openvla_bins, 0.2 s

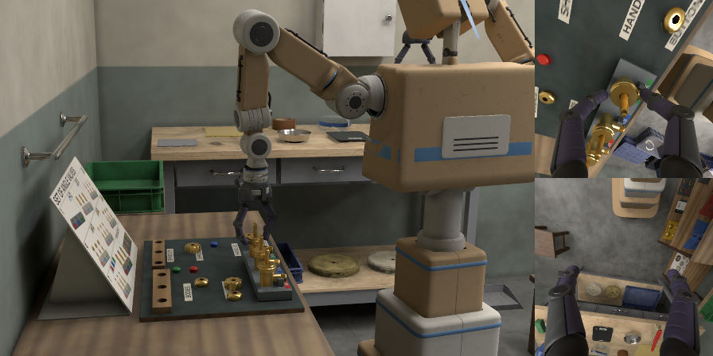R 466 -329 2095, 0 97 23, -95 6 -29, 126, tips 0 -74 146, 0 74 147. L -30 148 1653, -1 97 23, 80 -13 58, 46, tips 0 32 146, 0 -31 147. Base. Camera 609, 1 -97 -23

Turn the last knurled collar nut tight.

128 128 128 128 128 128 255 128 128 128 128 128 128 128 128 128 128 60 112 93 128 128 128 128 128 128 128 128 128
